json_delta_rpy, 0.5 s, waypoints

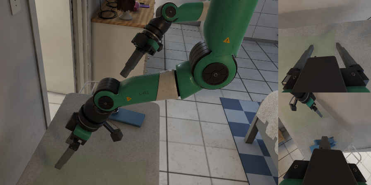R 200 -40 1060, 47 52 -71, 75 -67 0, 0. L 330 200 924, 48 0 -88, 0 -100 0, 80. Base. Camera 138 672 1471, 1 -83 -56, -99 -7 9

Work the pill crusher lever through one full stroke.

{"right": {"position": {"x": -47.6, "y": 10.9, "z": -58.3}, "rotation": {"roll": -4.8, "pitch": 4.5, "yaw": -0.1}}, "base": {"forward": -0.1, "left": -0.2, "turn_left": 0.0}}
